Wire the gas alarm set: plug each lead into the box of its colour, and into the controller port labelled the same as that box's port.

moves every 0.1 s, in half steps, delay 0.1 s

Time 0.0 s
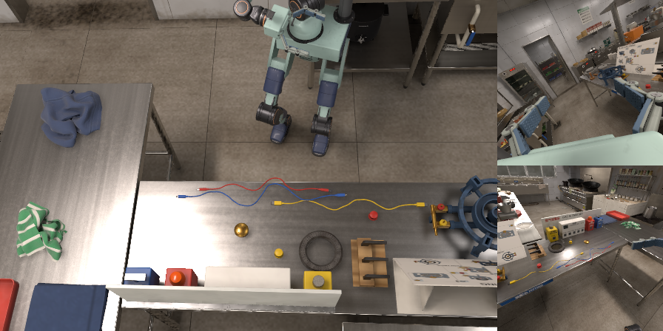C564 R539835539591509459458520412138e491792647

hold
B503499500
B510495500
B520490500
B531485501
B539482501
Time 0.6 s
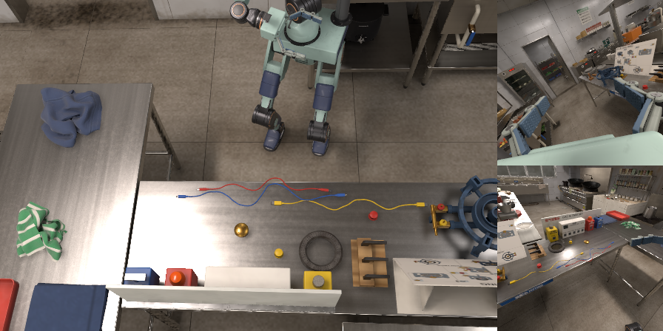C564 R535835535590509458457520412138e488792644

B547478501
B552475501
B556474501
B559473501
B560472501
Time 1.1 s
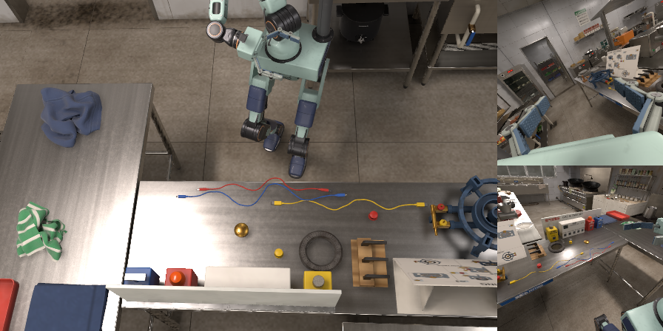C564 R514835513591509459458520411138e467792624

B557473501
B554474500
B549477500
B544480501
B536483501
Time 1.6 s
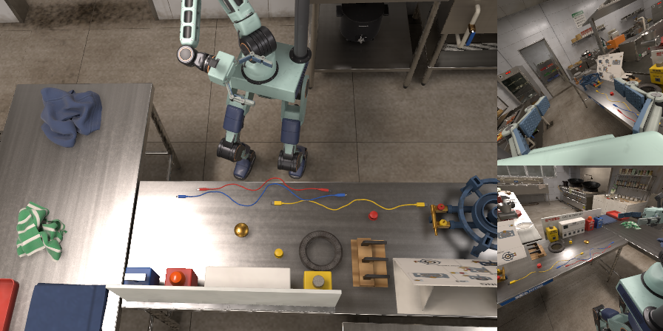C564 R490835489591509459458520411138e443792599

B527487501
B517492500
hold
hold
hold
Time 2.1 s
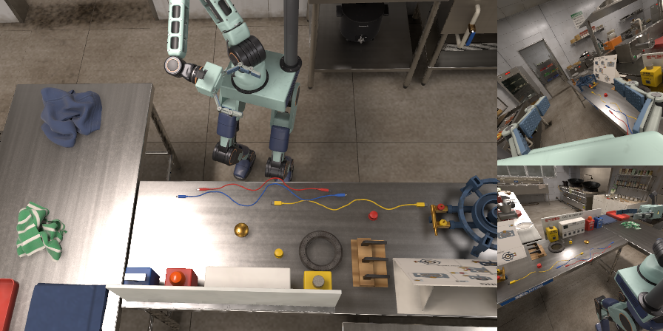C564 R482835481591509459459520411138e433792588

hold
hold
hold
R494502501504502511491
R490506500508504523482
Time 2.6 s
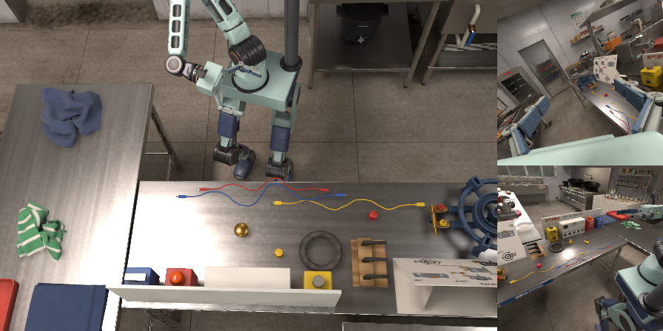C564 R482835481591510459458520411138e433792589

R490516503516508535500
R490530500525512546484e596464509
R499558492534508551500e582458481
R502584481541504548487e560446440
R495602474538496536500e532438394
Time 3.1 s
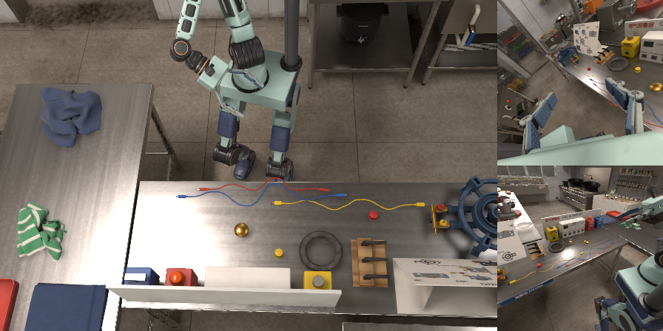C564 R480845480575553461444520420109e454783589

R485608474533490522487e517438358
R482592477525490514500
R487572478517490510487
R498556476514490508500
R511552466512486507487
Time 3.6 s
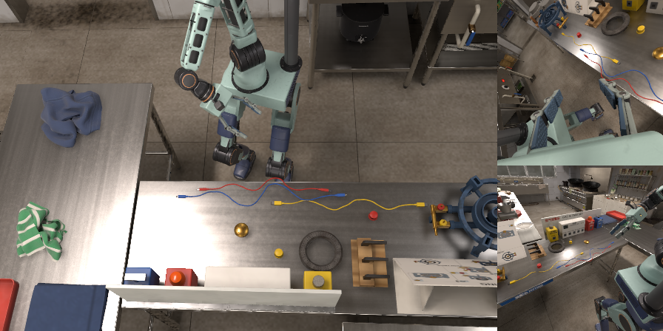C564 R477869474567572483447531421083e462769554

R536554449502478507500
R560560433492474507487
R577562428488474503500
R586558429486476502487
R594554431484478501500
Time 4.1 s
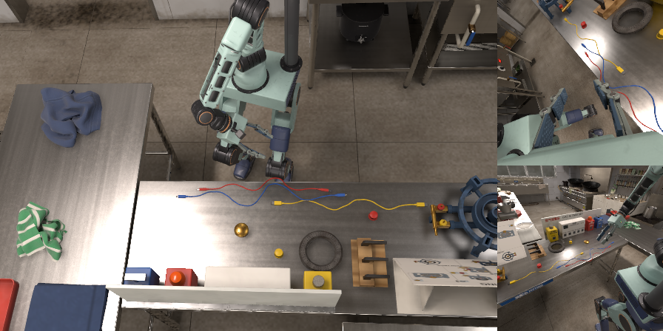C564 R491885458566575496464527411063e485772514

R598546436483480500488
R601546438482482497500e550534453
R603546440482484497488e552538454
R603546442482484497500e548538459
R602548447482482497487e544542461
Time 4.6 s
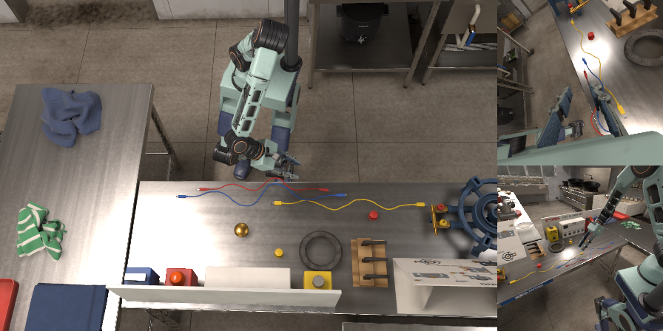C564 R518898441567574499483514403038e499782498

R602554451483482500500e546546462
R598560456483484500500e548548466
R586562469486486499500
R567562480490490500500
R547554490
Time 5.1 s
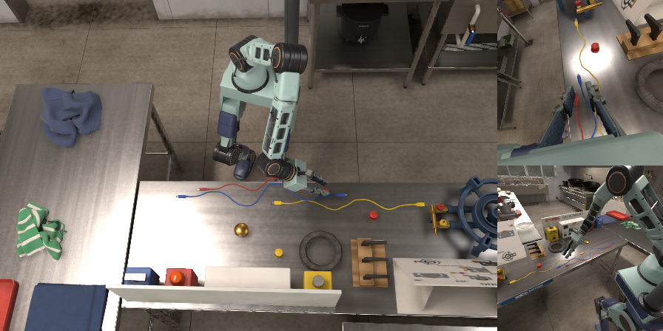C564 R543915431567574500499501400028e512796487

R528542499
R513524500
R506508499
R500502500500502500500
hold
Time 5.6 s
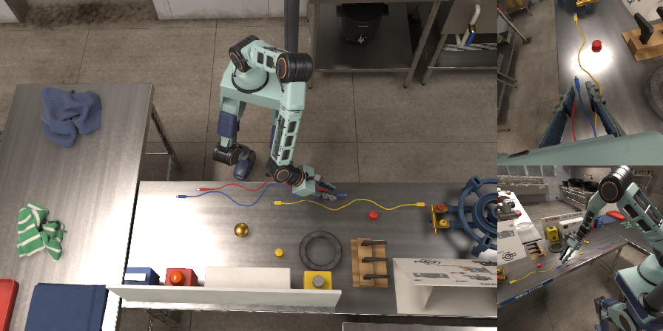C564 R549923430567574500500500400028e516802483

hold
hold
R516512505
R533524510
R539532512e526520502
R536530509
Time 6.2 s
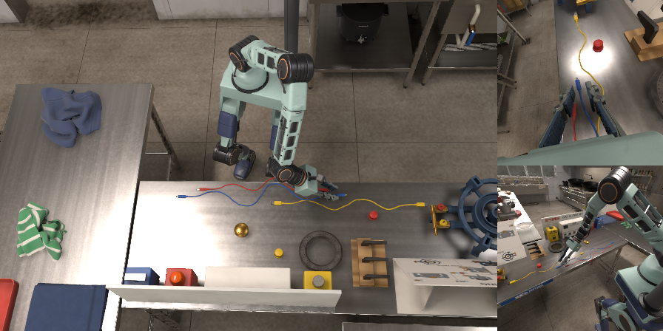C564 R552926431567574500499500400028e517803483

R525528506
R513522502
R506514502
hold
hold
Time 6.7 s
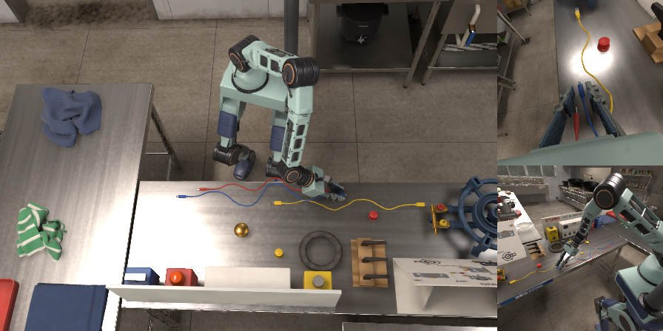C564 R557931432567574499499500400028e521808482

R500504500
R497502500500502500472
hold
hold
hold
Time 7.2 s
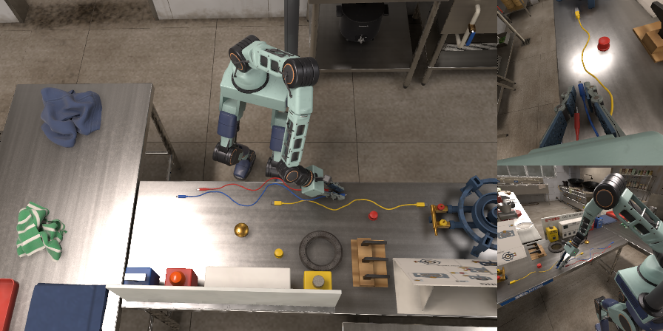C564 R557932433568574499498500400016e521807482

hold
hold
hold
hold
R498478499499504502500
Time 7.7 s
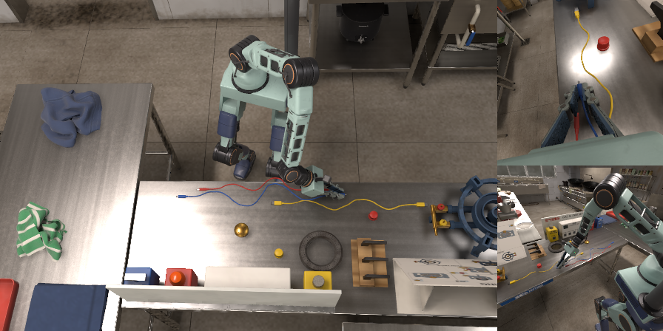C564 R557932433567574499498500400011e521807482

R495450496499510502500
R491422496500518503500e487436550
R486402492502524504500e480424567
R475392484502528504500e469420574
R461396476502534504500e462428571
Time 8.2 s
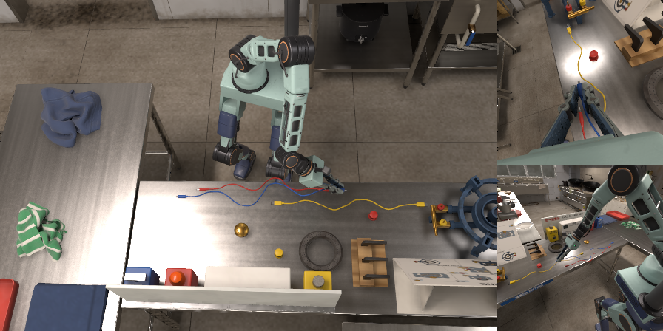C564 R554913431564576488483500402011e518794492

R440412463504538505500e459442562
R420428453502542507500e462458547
R405454444504544505500
R397476438504542505500
R392496434502540504500
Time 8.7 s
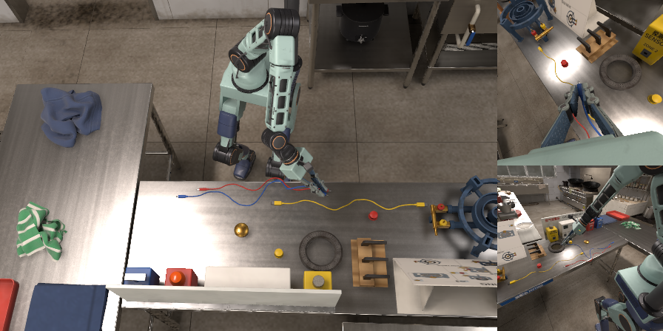C564 R534894419552579468447500415011e508780507

R391504436502538504500
R392508437500538503500e500516470
R391506436500540503500e502520467
R391506436500540500500e498522463
R390506437498538499500e493524460
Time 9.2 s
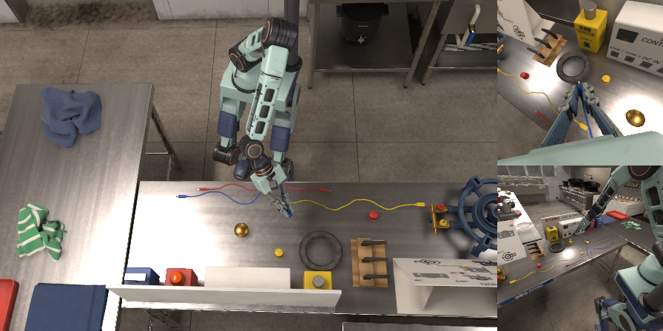C564 R504894401536581453420500440011e505783499

R391506438497536500500e491524458
R391506436497538500500e491528456
R396514435496540499500e492534451
R404524435493538500500e493540450
R423534442493534500500e496544452
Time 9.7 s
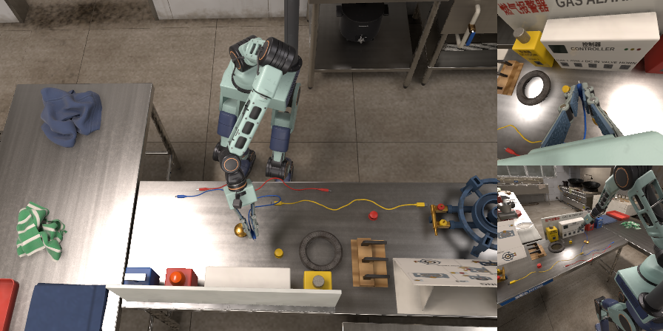C564 R475897383518579442404501472011e503792486

R444544451493528500500
R464550458492524501500
R476556462493520500500
R486560465494518501500
R494562468494514501500e517556468
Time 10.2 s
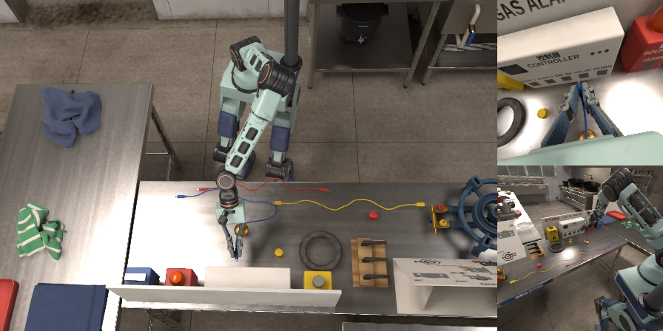C564 R462911371503576435400500496011e502804474

R498554476497512500500
R502542481497508500500
R502522487
R503508492500502500500
R501500496
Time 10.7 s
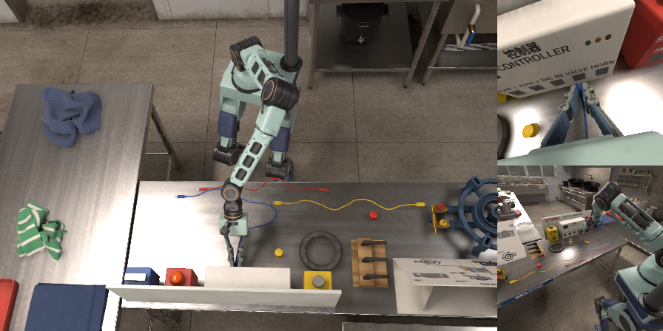C564 R461921365497574433400500504011e504815468

hold
R501500498
hold
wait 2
R497496500
R493494500
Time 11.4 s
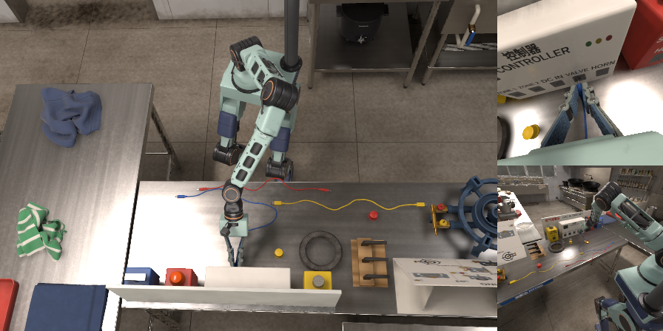C564 R461921364497574433400500504011e504815467

R494496495
R499498492
R502500491
R499500492
R499502492
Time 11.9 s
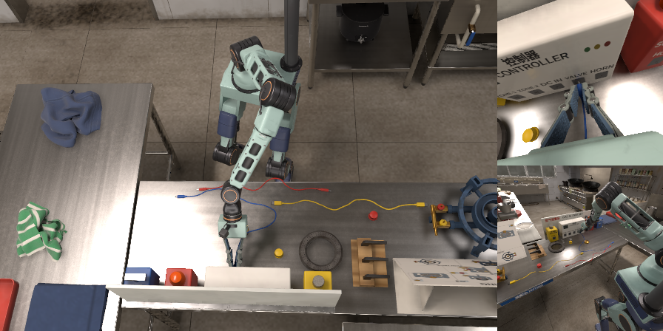C564 R460921363497574433400500504011e503815467

R500502493
R499502494
hold
hold
R500500490
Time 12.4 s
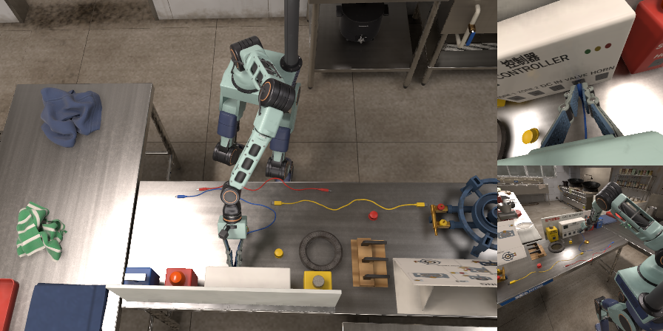C564 R460921362497574433400500504011e502816467

R500500483
R500500477
R500500477
R499498482
hold
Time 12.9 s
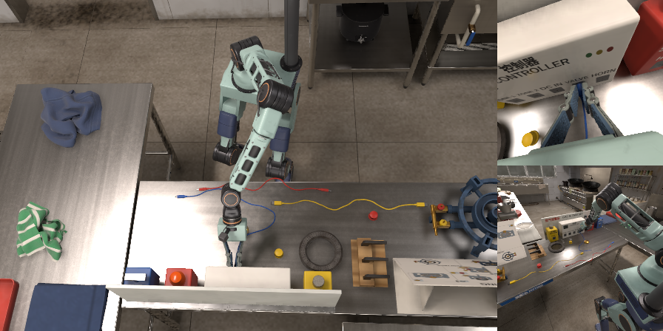C564 R460921361497575434400500504011e501816466

hold
R500498493
R500500500
R500500503
hold
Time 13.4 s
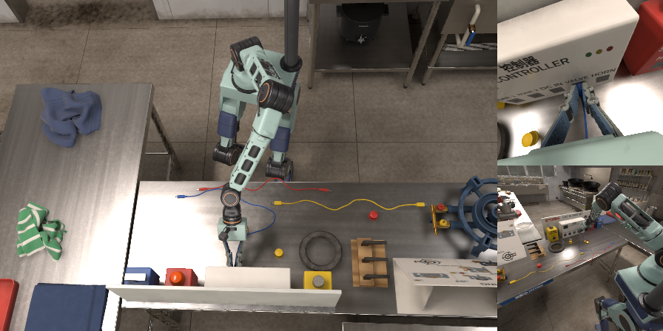C564 R460921361497574433400500504011e501816466

hold
R500498503500500500514
hold
R500500500
hold
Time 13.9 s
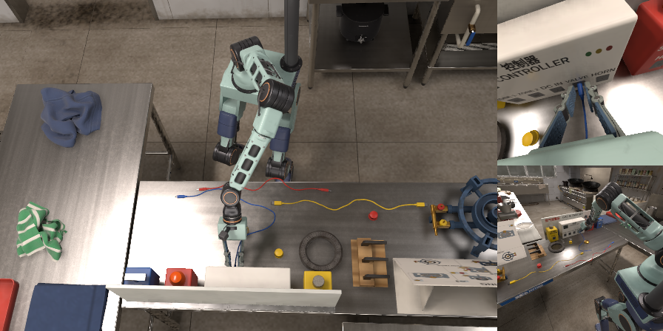C564 R460921361497574433400500504025e501816466

hold
hold
R501482516500504500503e515484514
R502462531500510500500
R498450549500516500500
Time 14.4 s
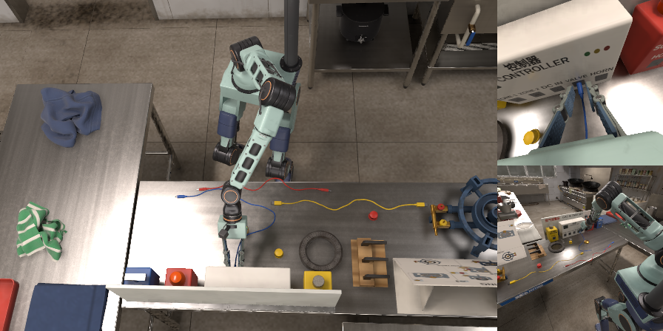C564 R460918363496574433400500507028e502815467

R488450563500524500500
R474464575500538500500
R460486583500546500500
R454502585500550500500
R451508586502552501500
